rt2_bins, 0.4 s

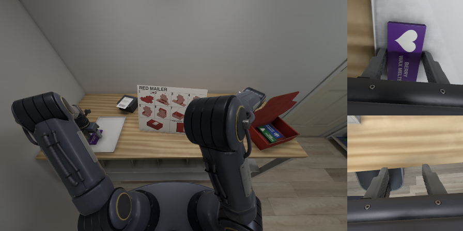R 382 -290 162, -1 0 -100, 0 -100 0, 55. L 444 507 18, 0 0 -100, 0 -100 0, 60. Base. Head 0 49. Camera 51 1 668, 66 0 -75, 0 -100 0

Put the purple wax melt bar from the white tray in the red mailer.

0 128 128 128 128 128 128 128 128 128 128 129 129 129 140 128 128 128 128 128
